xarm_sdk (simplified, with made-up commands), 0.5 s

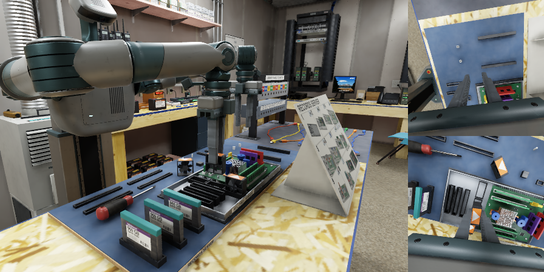R 626 28 109, -1 -1 -100, -19 98 -1, 22. L 518 357 138, 0 0 -100, 100 6 0, 33. Camera 993 -475 325, -61 75 -24, 78 63 0
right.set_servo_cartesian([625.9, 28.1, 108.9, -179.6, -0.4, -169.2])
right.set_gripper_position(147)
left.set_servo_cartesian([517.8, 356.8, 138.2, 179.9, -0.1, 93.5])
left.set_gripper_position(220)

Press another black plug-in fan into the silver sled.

right.set_servo_cartesian([626.7, 30.5, 97.1, -180.0, -0.2, -176.6])
right.set_gripper_position(3)
left.set_servo_cartesian([517.5, 355.9, 138.8, 179.9, -0.1, 93.5])
